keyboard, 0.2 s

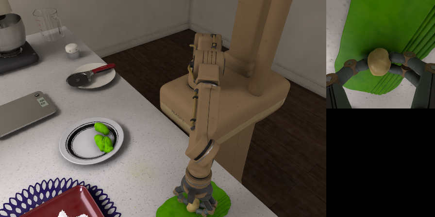R 80 646 345, 0 100 -3, 89 -1 -46, 22, tips 0 -20 108, 10 17 109, -10 15 109. Camera 654, 0 66 75, 100 0 0

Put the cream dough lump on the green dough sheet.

> thumb 0 -3 1 index 0 3 1 middle 0 3 0
